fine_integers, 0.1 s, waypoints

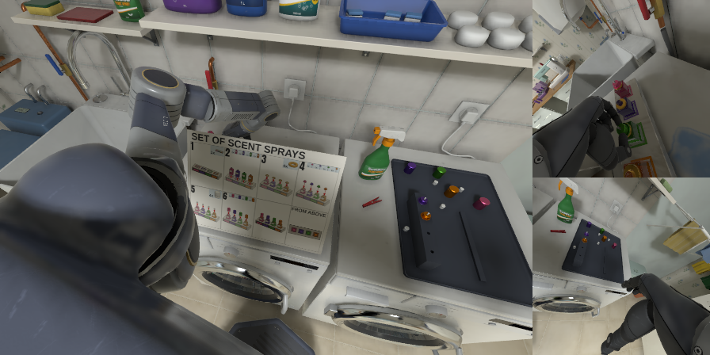R 344 -342 255, 0 0 -100, 100 0 0, 96, tips 15 -12 123, 21 106 124, 4 106 125, -13 107 122, -28 104 102. L 497 510 79, 0 0 -100, 37 -93 0, 7, tips 18 -31 107, 18 -61 108, 7 -45 69, -10 -41 62, -22 -41 55. Base. Head 39 52. Camera 91 47 677, 48 39 -79, 63 -78 0
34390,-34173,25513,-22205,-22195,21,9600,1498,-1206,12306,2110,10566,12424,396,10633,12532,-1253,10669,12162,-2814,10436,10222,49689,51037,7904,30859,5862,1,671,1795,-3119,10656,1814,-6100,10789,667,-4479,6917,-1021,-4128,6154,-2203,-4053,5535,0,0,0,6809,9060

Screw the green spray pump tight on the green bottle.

34406,-34217,25494,-22209,-22200,9,9600,1492,-1200,12307,2113,10562,12425,393,10631,12533,-1256,10666,12164,-2816,10434,10224,49679,51063,7831,30911,5678,17,0,1627,-3815,10358,2114,-5400,10489,668,-4480,6840,-1029,-4123,6168,-2128,-4061,5463,4,-13,-1,6768,9058
